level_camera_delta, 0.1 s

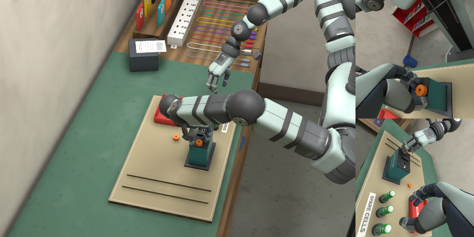R 164 1237 1558, 0 100 0, -75 1 -66, 34, tips 12 16 104, 20 63 105, 5 62 105, -8 34 55. L 90 1272 1330, 0 100 1, -84 0 -54, 28, tips 12 -19 105, 20 -60 105, 6 -60 105, -8 -33 55. Base. Camera 2236, 1 66 75, 100 -2 0

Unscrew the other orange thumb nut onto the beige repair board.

R500500500500500500501t500500500i500499500m500500500r500500500 L501500500499549499500t499500500i500500500m500500500r500500500 B500500500
